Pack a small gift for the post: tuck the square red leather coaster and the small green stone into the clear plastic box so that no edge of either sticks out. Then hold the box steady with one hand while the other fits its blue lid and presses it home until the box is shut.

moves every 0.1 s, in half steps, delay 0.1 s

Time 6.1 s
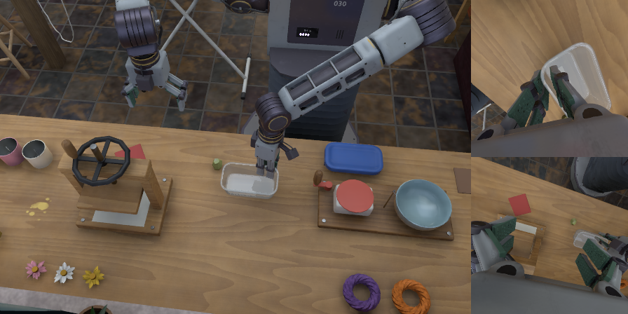C558 R449692415500600500599500489112e432646514 L516751402497600492463492407015e605655442

L503508508
L503506503503500499500
L504504502
hold
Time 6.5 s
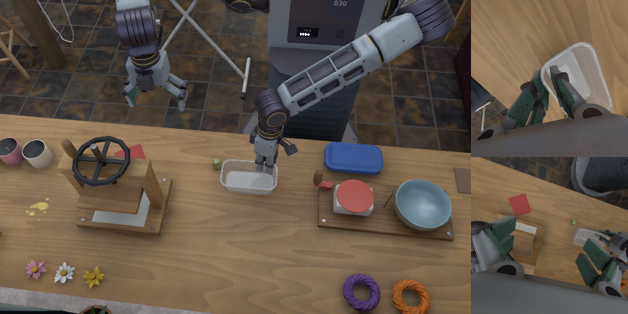C558 R449692415500600500599500489112e433646514 L516752404497600492464491407015e605654442

hold
L504508502
L504514502
L504524500
L504532500
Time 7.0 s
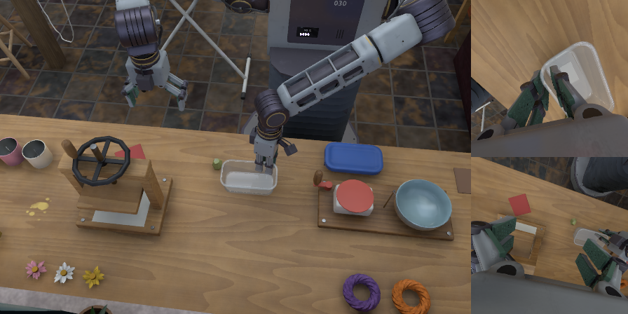C558 R449692415500600500599500489112e433646514 L515753405497600492464491407016e605655442

L504536500
L506536501
L506526501
hold
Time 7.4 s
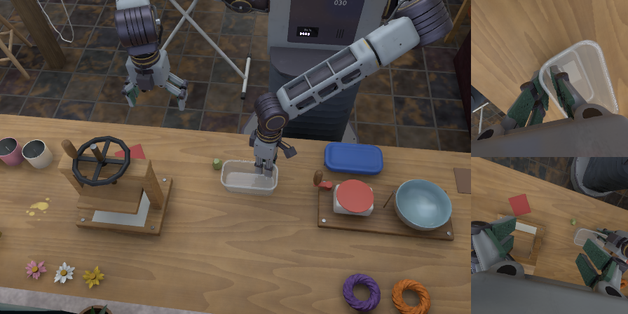C558 R449692415500600500599500489112e433646514 L515756404496600491465491407016e604656441

hold
L507508503
L508502501
L516494498505508498500
